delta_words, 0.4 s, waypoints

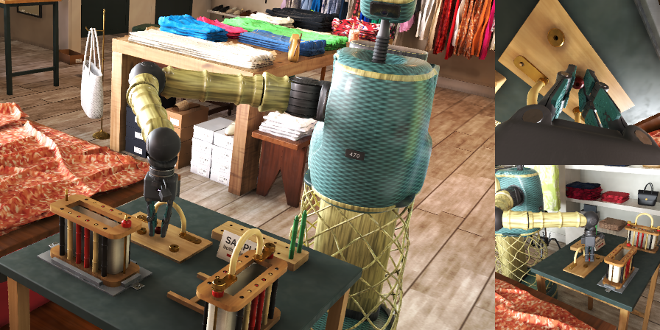R -155 759 1457, 0 100 0, -100 0 2, 17. Base. Camera 801, 4 36 93, 99 -10 0

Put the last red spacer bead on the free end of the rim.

R left 21 up 107 near 10 tipaway 0 close 17
